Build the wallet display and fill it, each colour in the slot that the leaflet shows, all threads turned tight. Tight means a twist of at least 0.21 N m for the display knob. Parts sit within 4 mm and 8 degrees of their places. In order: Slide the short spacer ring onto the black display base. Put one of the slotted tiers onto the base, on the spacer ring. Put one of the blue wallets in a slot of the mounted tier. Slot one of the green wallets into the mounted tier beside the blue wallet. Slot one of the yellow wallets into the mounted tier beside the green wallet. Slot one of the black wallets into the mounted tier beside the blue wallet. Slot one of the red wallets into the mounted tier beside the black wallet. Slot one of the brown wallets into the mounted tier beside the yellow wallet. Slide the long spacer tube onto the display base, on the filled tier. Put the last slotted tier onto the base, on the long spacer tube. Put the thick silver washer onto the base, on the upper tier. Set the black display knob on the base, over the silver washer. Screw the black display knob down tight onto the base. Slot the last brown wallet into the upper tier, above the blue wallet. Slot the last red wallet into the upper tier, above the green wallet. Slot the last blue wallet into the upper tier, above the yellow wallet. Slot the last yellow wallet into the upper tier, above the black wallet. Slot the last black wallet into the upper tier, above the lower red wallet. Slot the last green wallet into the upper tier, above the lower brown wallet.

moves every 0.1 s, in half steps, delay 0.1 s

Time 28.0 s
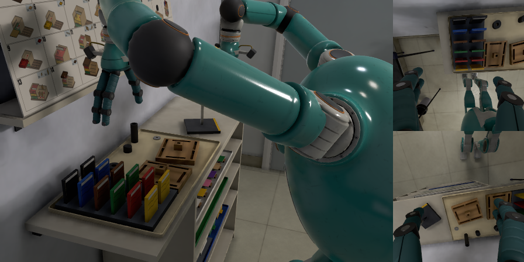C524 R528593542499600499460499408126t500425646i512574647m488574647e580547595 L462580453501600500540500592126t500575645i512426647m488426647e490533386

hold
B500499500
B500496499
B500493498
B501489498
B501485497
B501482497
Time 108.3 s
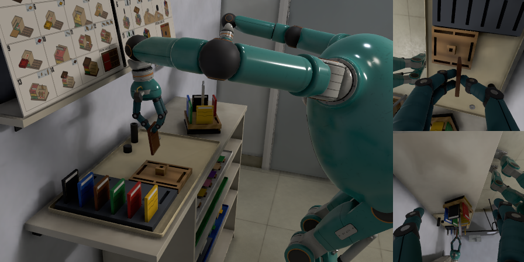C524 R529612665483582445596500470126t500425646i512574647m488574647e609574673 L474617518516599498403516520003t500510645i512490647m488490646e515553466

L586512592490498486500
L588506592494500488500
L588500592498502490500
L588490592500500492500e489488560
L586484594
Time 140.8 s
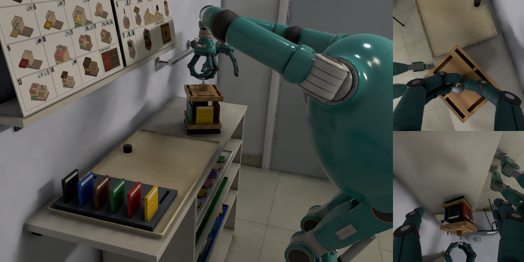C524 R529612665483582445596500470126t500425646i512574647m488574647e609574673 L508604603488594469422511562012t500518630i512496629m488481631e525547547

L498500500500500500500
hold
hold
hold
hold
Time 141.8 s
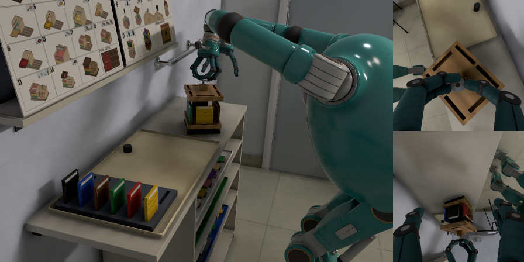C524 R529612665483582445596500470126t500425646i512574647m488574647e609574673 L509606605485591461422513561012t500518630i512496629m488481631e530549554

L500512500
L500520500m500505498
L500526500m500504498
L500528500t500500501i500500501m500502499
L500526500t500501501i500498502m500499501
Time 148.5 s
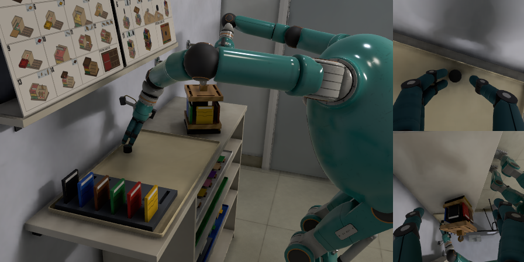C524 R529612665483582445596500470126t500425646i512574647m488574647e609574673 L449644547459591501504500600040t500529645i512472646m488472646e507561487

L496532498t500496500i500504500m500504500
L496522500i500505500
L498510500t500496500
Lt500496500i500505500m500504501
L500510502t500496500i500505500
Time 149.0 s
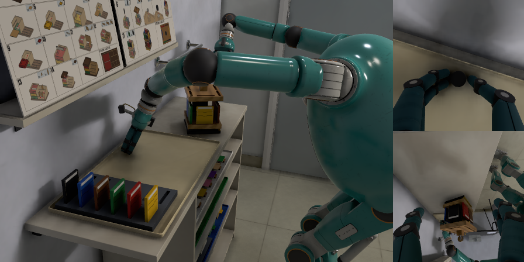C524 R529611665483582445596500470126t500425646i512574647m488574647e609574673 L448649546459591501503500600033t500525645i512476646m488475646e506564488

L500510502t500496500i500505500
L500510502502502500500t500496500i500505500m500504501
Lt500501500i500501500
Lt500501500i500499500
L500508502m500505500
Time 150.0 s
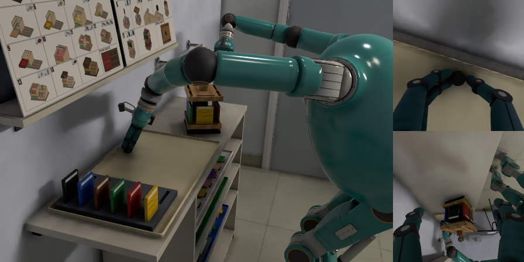C524 R529612665483582445596500470126t500425646i512574647m488574647e609574673 L448647547460592501504500600025t500522645i512479647m488480646e507563488

L561436559502468488500m500504500e501462544
L575436570500460486500m500504500
L582438574496454488500m500504500
L585440572492450488500m500504500
L578438574488450492500m500504500
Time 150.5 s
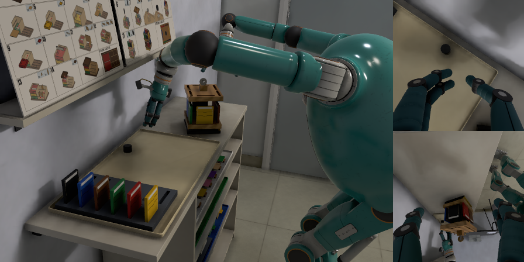C524 R529612665483582445596500470126t500425646i512574647m488574647e609574673 L465630562469595491472500596022t500522645i512480647m488486646e507554500

L574436578486450496500m500504500
L572432580488452500500m500505500
L570430579490456502500m500505500
L570430579492458506500m500505500
L572434578496460510500t500496499i500504499m500502499e558472597
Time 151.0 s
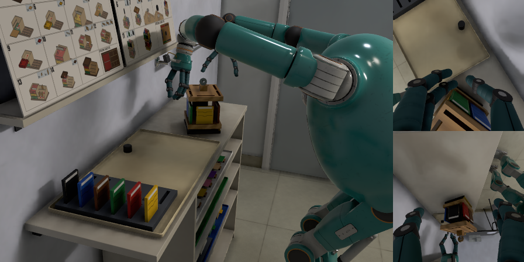C524 R529612665483582445596500470126t500425646i512574647m488574647e609574673 L486611583481594471432509573019t500522645i512480647m488493647e514548529

L578446578498460512500t500490497i500508497m500505497
L582460576500460512500t500496500i500505500m500501500
L571488561502466510500t500498501i500503501
L553506543502474508500t500499502i500502502
L528510523502486504500t500497501i500504501
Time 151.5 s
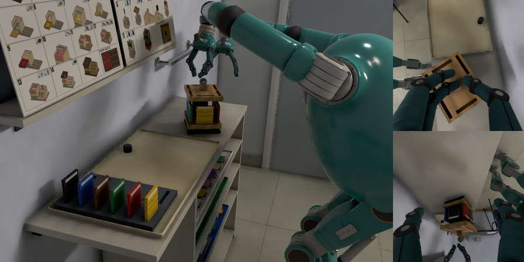C524 R529612665483582445596500470126t500425646i512574647m488574647e609574673 L506599603484591463410502544009t500516645i512486646m488496646e530544552

Lt500495500i500506500
Lt500495500i500507499
L500500498500500500500t500495500i500507499
Lt500495500
L500500500t500495500
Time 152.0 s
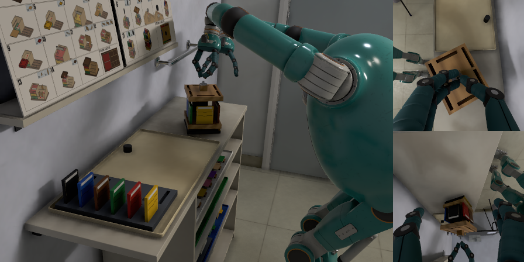C524 R529612665483582445596500470126t500425646i512574647m488574647e609574673 L510600606484591462407500538000t500510646i512494647m488496646e533545555

Lt500495497i500504498m500505498
Lt500490494i500508496m500509496
Lt500486493i500511495m500511495
Lt500493497i500506498m500506498
L496500498t500497499i500502499m500502499
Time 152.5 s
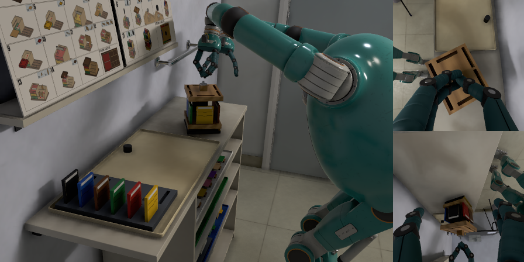C524 R529612665483582445596500470126t500425646i512574647m488574647e609574673 L510600606484591462407500538000t500504644i512498645m488498645e533545555

L482494488498508500500t500504500i500495500m500495500
L463490471496516498500t500515501i500484501m500485501
L439504451496528496500t500518501i500482501m500476501
L421526434494540494500t500519501i500479501m500479501
L418548424496546492500
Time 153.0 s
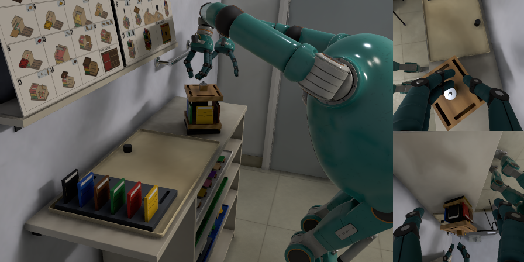C524 R529612665483582445595500470126t500425646i512574647m488574647e609574673 L500600598480591463415503552021t500520645i512483646m488481647e528544549

L422562422500548492500i500492500
L426574424504548490500
L432578427508550490500
L433580429510552492500
L431576429512552496500
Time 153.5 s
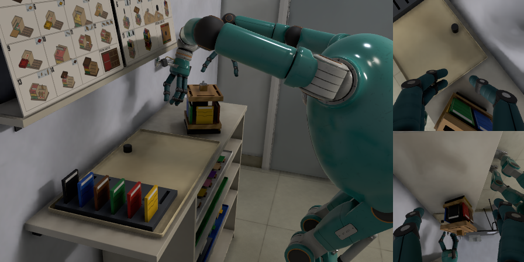C524 R529612665483582445595500470126t500425646i512574647m488574647e609574673 L479619577474593476448507585040t500529645i512472646m488472647e512549523

L426570426512552500500e478526394
L420564422512550504500e488524400
L418556420506546510500
L420548420502540514500
L435538435500530512500
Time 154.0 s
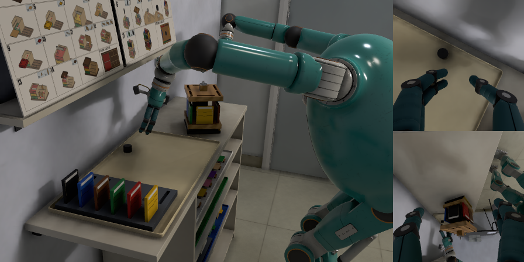C524 R529612665483582445596500470126t500425646i512574647m488574647e609574673 L458637557464593498491499600040t500529645i512472646m488472647e507556496

L455530451498520508500
L477518476498510506500
L492506492
hold
hold
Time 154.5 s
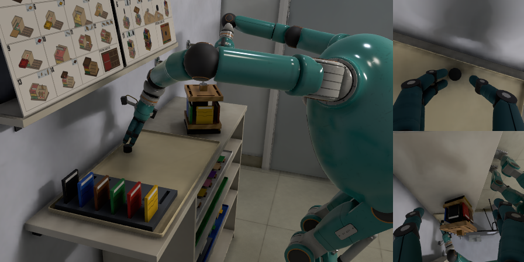C524 R529612665483582445595500470126t500425646i512574647m488574647e609574673 L450643548459591502504500600040t500529645i512472646m488472647e507560487

hold
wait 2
L496514496
L490528492
L490536492
L492532496t500496500i500504500m500505500
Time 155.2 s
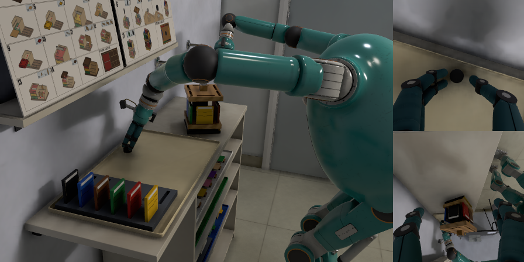C524 R529612665483582445596500470126t500425646i512574647m488574647e609574673 L448646547459591502504500600040t500529645i512472646m488472647e507562488

L496522500t500495500i500505500
L498512502t500495500m500505500
Lt500495500i500505500m500505500
Lt500495500i500505500
Lt500495500i500505500
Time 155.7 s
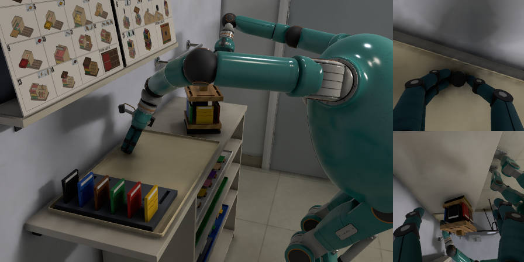C524 R529611665483582445596500470126t500425646i512574647m488574647e609574673 L448649546459591501504501600029t500522645i512478646m488475646e506564489

L502512502t500495500i500505500
Lt500501500i500499500
Li500499500
L500508502t500493498i500505499m500503500
L502504502t500487496i500510497m500508498
L502490504t500483494i500514496m500512497
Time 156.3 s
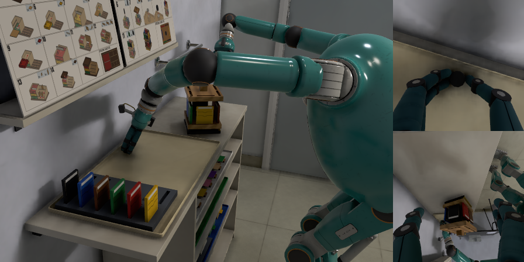C524 R529612665483582445596500470126t500425646i512574647m488574647e609574673 L448649546459591501504501600026t500520646i512479647m488475646e506564489

L506470508502496498500t500486494i500515495e502480502
L520448524504486496500t500488495i500514495m500507498
L537436545504476494500t500491496i500511496m500504499
L559434565502466490500
L572436574500456486500
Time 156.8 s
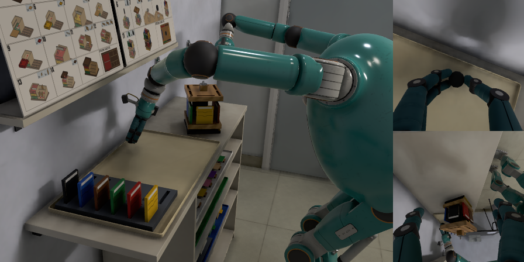C524 R529611665483582445596500470126t500425646i512574647m488574647e609574673 L452640552461592499494498600021t500517645i512480647m488479646e507559491

L578442574496450488500t500489496i500511497m500505499
L581446572492448490500t500487495i500512496m500506498e510470596
L581446572488448492500t500486495i500514496m500507498
L577442572486448496500i500514495m500508498
L575438572486450500500t500488496i500513496m500506499
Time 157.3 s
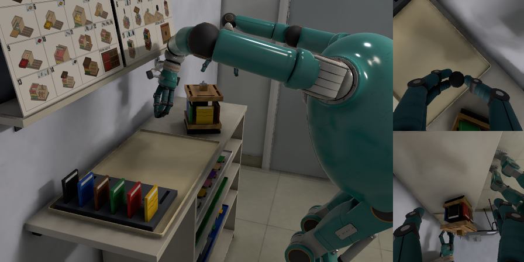C524 R529611665483582445595500470126t500425646i512574647m488574647e609574673 L473623571475595481451505587021t500517645i512480647m488479645e509551514

L572426576488454504500t500487495i500514495m500507498
L572424576492458508500t500490497i500511497m500504499
L574428576496462512500
L580440576500462512500t500490496
L582458574504464512500
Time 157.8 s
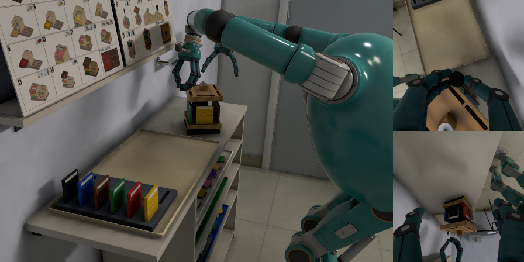C524 R529612665483582445596500470126t500425646i512574647m488574647e609574673 L493604591482591463419507558021t500518646i512480647m488479646e521546541

L571486561504472508500
L553508545504480504500
L530510523502488502500
hold
L500500500
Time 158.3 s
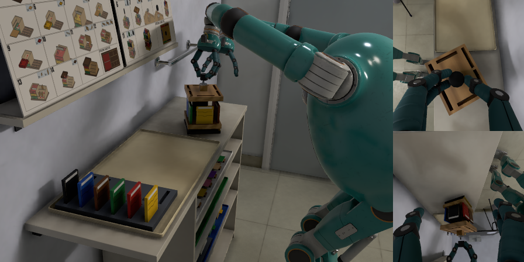C524 R529612665483582445596500470126t500425646i512574647m488574647e609574673 L510600606485591462407500537021t500517645i512480647m488479646e532546555

hold
hold
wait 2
L496502502498502498500t500489496i500512496m500505499
L496504504494504498500i500513496
L498506502
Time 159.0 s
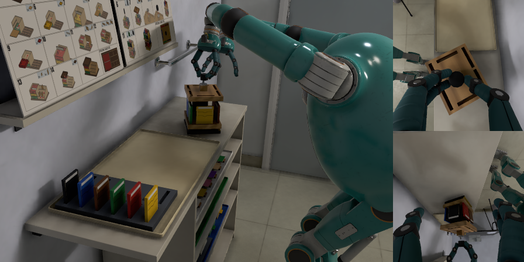C524 R529612665483582445596500470126t500425646i512574647m488574647e609574673 L509600606485591461407501538021t500517645i512480647m488479646e533546556

L500508500
L500510500
L500510500
L500510500
L500508500
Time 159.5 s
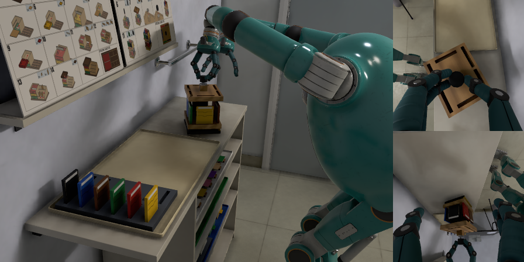C524 R529612665483582445596500470126t500425646i512574647m488574647e609574673 L509602606485590460408502539021t500517645i512480647m488479646e534548557

L500504500
Lt500487495i500514495m500507498
Lt500485494i500516494m500508497
Lt500484493i500517493m500510497
L500504502500502498500
L502502502500518500500i500517494
L504502502500538500500
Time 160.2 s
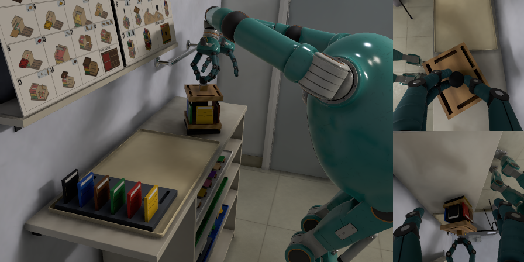C524 R529612665483582445596500470126t500425646i512574647m488574647e609574673 L509603606485590460408502539020t500517645i512480647m488479646e533549557

L504500500504568496500
L506500498508594492500e461456433
L506500496508606490500
L506500496506608488500
L504498496502608486500
